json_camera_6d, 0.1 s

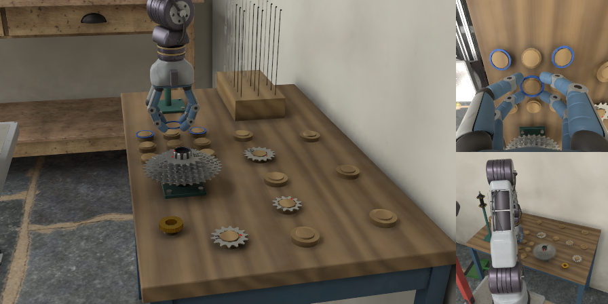R -123 -66 1238, -2 90 44, 98 -6 18, 25, tips 18 -21 146, 18 21 146, -18 21 146, -18 -21 146. Base. Camera 519, 1 -91 -42
{"arm": {"position": [-0.123, -0.066, 1.238], "rotation": [-0.189, -0.438, 0.879, 0.982, -0.064, 0.179], "gripper": 0.025, "thumb": [0.018, -0.021, 0.146], "index": [0.018, 0.021, 0.146], "middle": [-0.018, 0.021, 0.146], "ring": [-0.018, -0.021, 0.146]}, "base": [0.000, 0.000, 0.000]}

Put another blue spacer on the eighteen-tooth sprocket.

{"arm": {"position": [-0.112, -0.058, 1.178], "rotation": [-0.189, -0.452, 0.872, 0.982, -0.064, 0.179], "gripper": 0.011, "thumb": [0.018, -0.017, 0.145], "index": [0.018, 0.016, 0.145], "middle": [-0.018, 0.018, 0.145], "ring": [-0.018, -0.018, 0.145]}, "base": [0.000, 0.000, 0.000]}
